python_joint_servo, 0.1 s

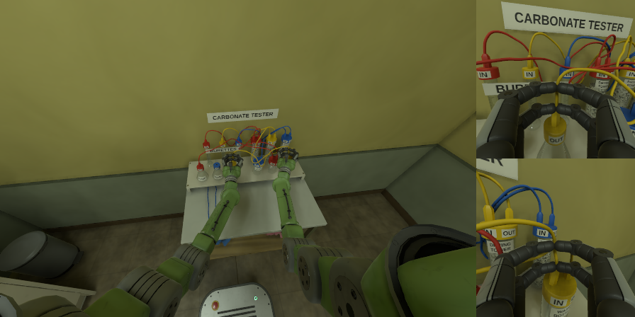R joints 10 21 -9 73 64 21 6, 717 -387 208, 89 -46 4, -46 -87 17, 0, tips 19 -8 132, 18 6 132, -18 7 133, -18 -6 133. L joints -29 24 -3 60 54 26 24, 718 -62 206, 99 -16 5, -16 -99 1, 0, tips 18 9 132, 18 -6 132, -18 -6 132, -18 8 132. Torso joints 744. Base. Camera 92 -9 833, 69 -9 -72, -13 -99 0
right.servo_j([0.177, 0.367, -0.157, 1.270, 1.111, 0.371, 0.111])
right.gripper.move(0.000)
right.move_thumb(0.019, -0.008, 0.132)
right.move_index(0.018, 0.006, 0.132)
right.move_middle(-0.018, 0.007, 0.133)
right.move_ring(-0.018, -0.006, 0.133)
left.servo_j([-0.503, 0.418, -0.054, 1.047, 0.947, 0.455, 0.423])
left.gripper.move(0.000)
left.move_thumb(0.018, 0.009, 0.132)
left.move_index(0.018, -0.006, 0.132)
left.move_middle(-0.018, -0.006, 0.132)
left.move_ring(-0.018, 0.008, 0.132)
torso.move(0.744)
base.move(0.000, 0.000, 0.000)

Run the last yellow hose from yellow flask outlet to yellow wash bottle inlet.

right.servo_j([0.149, 0.351, -0.135, 1.293, 1.241, 0.440, -0.067])
right.move_thumb(0.019, 0.009, 0.118)
right.move_index(0.018, -0.020, 0.110)
right.move_middle(-0.018, -0.021, 0.110)
right.move_ring(-0.018, 0.019, 0.110)
left.servo_j([-0.506, 0.354, 0.009, 1.101, 1.130, 0.420, 0.246])
left.move_thumb(0.018, -0.010, 0.117)
left.move_index(0.018, 0.020, 0.110)
left.move_middle(-0.018, 0.021, 0.110)
left.move_ring(-0.018, -0.018, 0.111)
torso.move(0.742)
base.move(0.000, 0.000, 0.001)
